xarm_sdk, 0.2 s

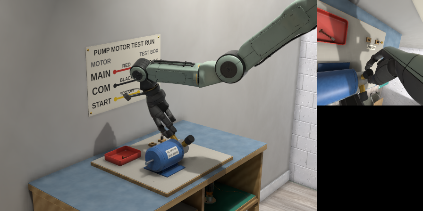R 617 -11 122, -68 18 -71, 36 -76 -54, 3, tips 6 41 149, 34 72 149, 8 54 83, -13 49 75. Base. Camera -63 1484 751, 42 -86 -30, -90 -44 0
arm.set_servo_cartesian([617.3, -11.3, 121.7, -143.0, 26.8, 44.1])
arm.set_gripper_position(24)
arm.move_thumb(6.3, 40.6, 149.2)
arm.move_index(33.6, 72.1, 149.5)
arm.move_middle(8.5, 53.9, 83.4)
arm.move_ring(-13.4, 49.4, 74.7)
base.move(0.0, 0.0, 0.0)

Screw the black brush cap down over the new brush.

arm.set_servo_cartesian([617.6, -10.6, 121.6, -142.8, 26.9, 44.2])
arm.set_gripper_position(0)
arm.move_thumb(20.3, 52.6, 146.2)
arm.move_index(26.6, 61.1, 144.5)
arm.move_middle(8.5, 53.9, 82.6)
arm.move_ring(-13.4, 49.4, 73.9)
base.move(0.1, 0.0, 0.0)
